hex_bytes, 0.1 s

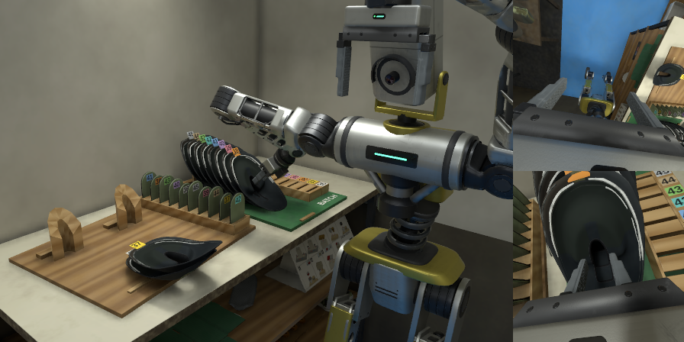R 19 524 1499, -56 70 45, 63 0 78, 40. L 184 96 672, 0 100 0, -78 0 63, 110. Base. Camera 628, 0 31 95, 100 -1 0

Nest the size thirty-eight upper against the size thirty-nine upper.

7DE7FF8477FE7F77FEA32800800800800800800000800800800
